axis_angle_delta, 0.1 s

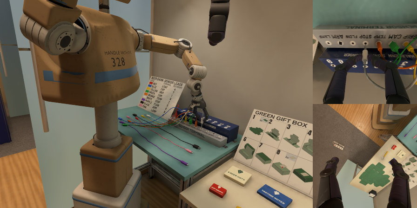R 417 -398 1372, 0 0 -100, 0 100 0, 126, tips 0 -74 146, 0 74 147. L 414 397 947, 26 28 -92, -83 56 -7, 9, tips 0 14 146, 0 -12 147. Base. Camera 413 -678 1352, -25 92 -29, 96 27 3

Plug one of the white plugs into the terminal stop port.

right position: 0.0 0.0 0.0; rotation: -0.23 0.97 0.12 0.1
left position: 0.2 -0.1 -0.5; rotation: 0.99 0.13 0.00 1.2; gripper: 0.0; thumb: 0.0 -1.4 -0.6; index: 0.0 2.2 -1.0
base: 0.0 0.0 0.0
